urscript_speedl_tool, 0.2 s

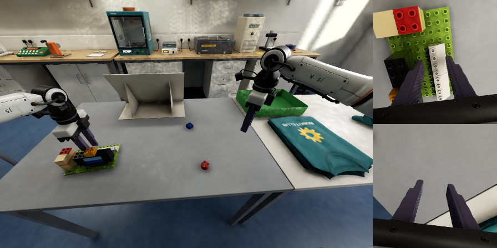R 255 353 393, 0 100 0, 61 0 79, 45. L -421 447 347, 0 100 0, -18 0 98, 42. Base. Head -9 41. Camera 495, 0 66 75, 100 0 0

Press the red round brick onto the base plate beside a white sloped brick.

speedl(in_tool([0.000, 0.000, 0.000, 0.00, 0.00, 0.00]), a=5) # right
rq_move(166) # right
speedl(in_tool([-0.006, -0.003, -0.188, 0.00, 0.00, 0.00]), a=5) # left
rq_move(172) # left
set_base([0.000, 0.000, 0.00])
set_head([0.00, 0.00])
